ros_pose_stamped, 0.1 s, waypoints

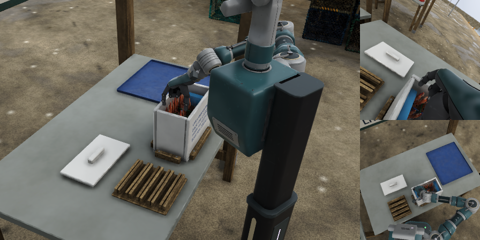R 420 -16 242, -6 13 -99, 87 50 1, 47, tips 15 4 125, 21 90 126, 7 42 66, -9 38 60, -21 38 55. Base. Camera -558 764 1063, 63 -52 -58, -61 -79 4
pose: {position: {x: 0.4195, y: -0.0157, z: 0.2422}, orientation: {x: -0.499, y: -0.864, z: -0.039, w: 0.060}}
gripper: {position: 0.0466}
thumb: {thumb_x: 0.0153, thumb_y: 0.0042, thumb_z: 0.1248}
index: {index_x: 0.0208, index_y: 0.0902, index_z: 0.1256}
middle: {middle_x: 0.0067, middle_y: 0.0415, middle_z: 0.0656}
ring: {ring_x: -0.0094, ring_y: 0.0381, ring_z: 0.0600}
little: {little_x: -0.0208, little_y: 0.0381, little_z: 0.0547}
base: {forward: 0.0000, left: 0.0000, turn_left: 0.000}

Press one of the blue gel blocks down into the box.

pose: {position: {x: 0.4167, y: -0.0161, z: 0.2342}, orientation: {x: -0.526, y: -0.846, z: -0.048, w: 0.074}}
gripper: {position: 0.0460}
thumb: {thumb_x: 0.0153, thumb_y: 0.0039, thumb_z: 0.1248}
index: {index_x: 0.0208, index_y: 0.0892, index_z: 0.1256}
middle: {middle_x: 0.0062, middle_y: 0.0410, middle_z: 0.0646}
ring: {ring_x: -0.0095, ring_y: 0.0380, ring_z: 0.0596}
little: {little_x: -0.0211, little_y: 0.0380, little_z: 0.0556}
base: {forward: 0.0001, left: 0.0000, turn_left: 0.000}
